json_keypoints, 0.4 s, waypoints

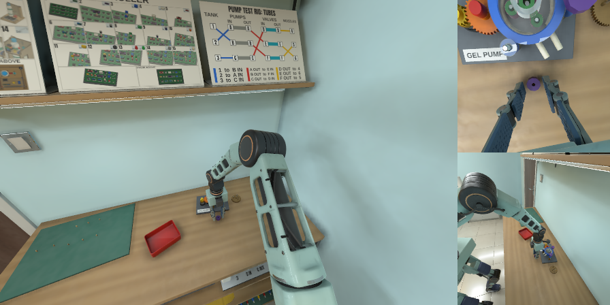R 543 157 813, 0 -1 -100, 31 -95 0, 35. Base. Camera 10 130 1535, 85 -5 -52, -6 -100 0
{"arm": {"points": [543.4, 157.7, 933.1, 534.3, 183.4, 813.0, 551.5, 130.7, 813.2]}, "base": [0.0, 0.0, 0.000]}

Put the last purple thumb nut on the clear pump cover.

{"arm": {"points": [543.1, 157.5, 925.1, 534.4, 183.4, 805.0, 551.3, 130.7, 805.2]}}
